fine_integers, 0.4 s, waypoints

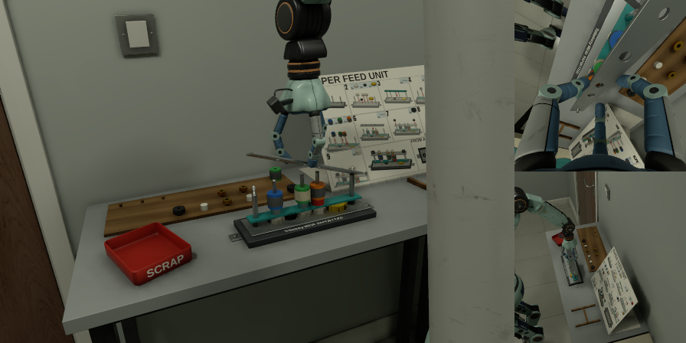R 405 53 142, 0 0 -100, 100 -2 0, 49, tips 0 -26 148, 30 20 148, -31 18 147. Base. Camera -199 371 357, 89 -32 -34, -36 -93 -7
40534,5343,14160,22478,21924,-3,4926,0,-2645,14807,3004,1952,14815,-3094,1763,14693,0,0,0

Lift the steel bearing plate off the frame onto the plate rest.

40264,-1066,15322,22828,21618,-89,4139,0,-2106,14636,2807,1263,14695,-3039,1790,14683,-5,7,-1
